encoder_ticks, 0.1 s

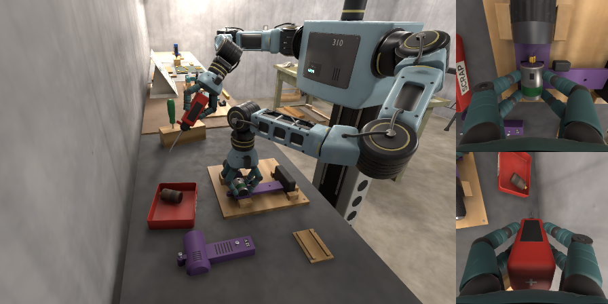R joints 87 56 -90 127 -130 69 -90, 512 -139 221, 63 14 -76, 77 -24 59, 33, tips 19 -25 130, 19 24 130, -19 24 130, -19 -27 130. L joints 55 28 -72 97 59 -93 53, 448 83 52, 0 0 -100, -98 17 0, 27, tips 19 21 129, 19 -22 130, -19 -22 130, -19 22 130. Torso joints 783. Base. Camera 727 577 489, -37 -79 -49, -91 42 1
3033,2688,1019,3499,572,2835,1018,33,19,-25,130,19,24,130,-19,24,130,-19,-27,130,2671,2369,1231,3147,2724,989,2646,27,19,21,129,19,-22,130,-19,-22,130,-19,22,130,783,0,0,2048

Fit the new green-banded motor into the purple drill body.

3034,2689,1020,3501,572,2837,1019,18,19,2,118,19,-15,109,-19,-15,109,-19,13,110,2668,2368,1229,3144,2721,993,2645,13,19,-3,119,19,17,108,-19,17,108,-19,-17,108,783,0,0,2048
